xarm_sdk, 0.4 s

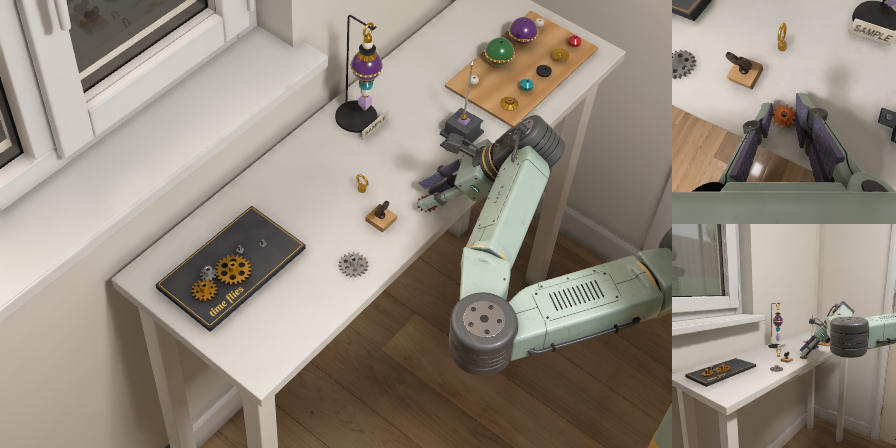R 673 144 32, 53 38 -76, 59 -81 0, 29. Camera -230 1038 1541, 49 -37 -79, -59 -80 1
arm.set_servo_cartesian([672.8, 144.2, 32.2, 180.0, -40.7, 35.9])
arm.set_gripper_position(207)

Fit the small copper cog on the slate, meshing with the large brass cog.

arm.set_servo_cartesian([672.9, 144.2, 32.1, 180.0, -40.7, 36.4])
arm.set_gripper_position(2)
